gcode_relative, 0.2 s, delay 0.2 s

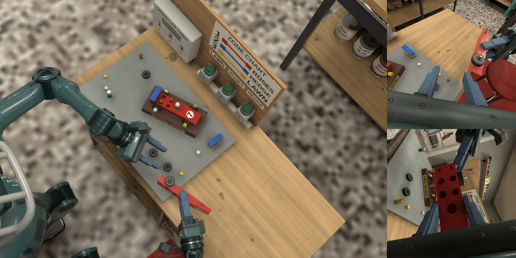R 514 -142 172, 28 96 0, 1 0 100, 44. L 500 -10 206, 55 -60 -58, -74 -68 1, 45. Base. Camera 299 -289 1420, 26 24 -94, 88 -46 12

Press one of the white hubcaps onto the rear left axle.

T1 G91 G1 X0.0 Y0.0 Z0.0 A0.0 B0.0 C0.0 S34.0
T2 G91 G1 X28.6 Y4.9 Z-34.1 A-0.1 B0.1 C3.4 S44.7
